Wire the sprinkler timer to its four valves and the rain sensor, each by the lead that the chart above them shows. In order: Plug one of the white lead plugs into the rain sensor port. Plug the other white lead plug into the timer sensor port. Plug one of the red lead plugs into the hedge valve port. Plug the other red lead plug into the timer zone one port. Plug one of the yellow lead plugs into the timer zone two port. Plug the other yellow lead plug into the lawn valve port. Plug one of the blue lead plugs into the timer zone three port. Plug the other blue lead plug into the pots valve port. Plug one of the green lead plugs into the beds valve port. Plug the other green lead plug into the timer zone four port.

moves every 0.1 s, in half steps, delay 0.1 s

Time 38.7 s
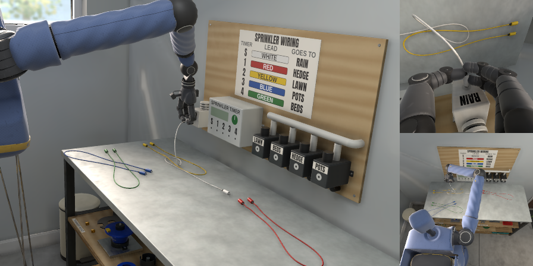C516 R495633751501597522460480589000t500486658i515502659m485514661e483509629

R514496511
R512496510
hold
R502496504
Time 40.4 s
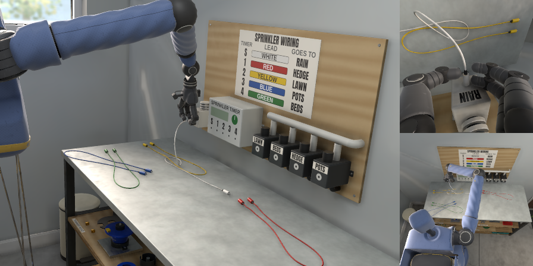C516 R497633752501597523460480589021t500477659i515521660m485521660e482509630

Rt500501500m500499500
Rt500501500
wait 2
R489476497t500498500i500502500m500502500
R479456490
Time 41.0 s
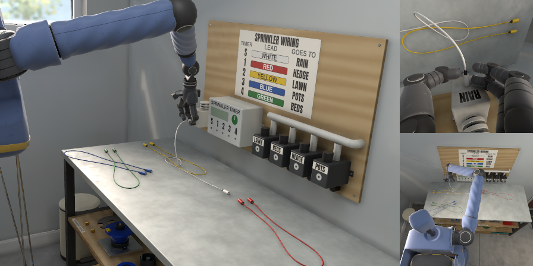C516 R496632751501597523460480589020t500478659i515521660m485521660e482508629

R466454482
R450468469e502480474
R436478454e506480463
R431488441498504501500e509484452
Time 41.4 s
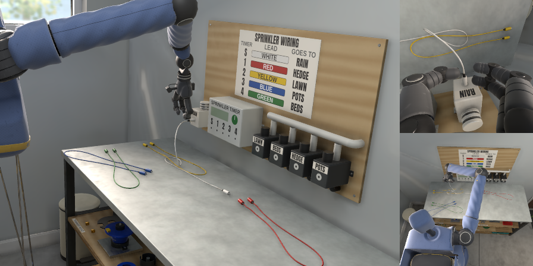C516 R487625745501597523460480589024t500476659i515522660m485522660e483502622

R454492425498518501500e512488444
R489492413496530500500
R517492415494534501500
R530494424494536501500
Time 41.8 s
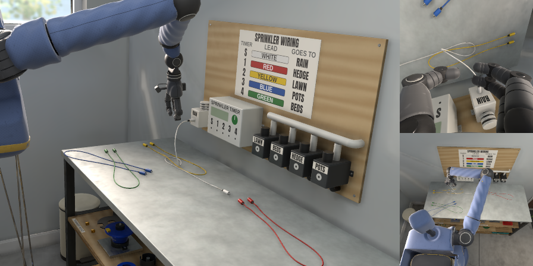C516 R483623727506598520477481595024t500476659i515522660m485522660e486499608

R537496432491536500500e508498462
R538496438491536500500e505498470
R537494441493536499500e505500470
R534496440494536501500e505502470
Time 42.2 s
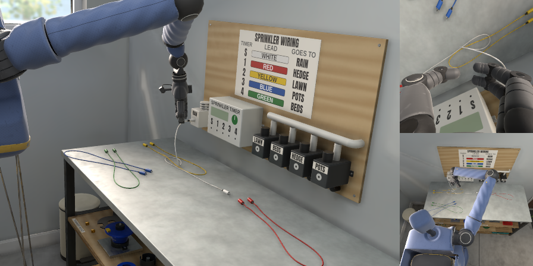C516 R491623713510599514503486599024t500476659i515522660m485522660e487499600

R534494440494536501500
R535494441494536501500
R534494444494536501500
R536494443492536502500e503504476
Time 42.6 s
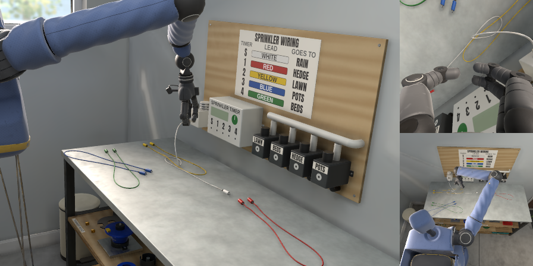C516 R500622700511599507530490595024t500476659i515522660m485522660e488499592

R533496442492536502500e501502477
R537496441494536501500e503506471
R539498440495536503500e506510468
R540502439495536503500e507514470
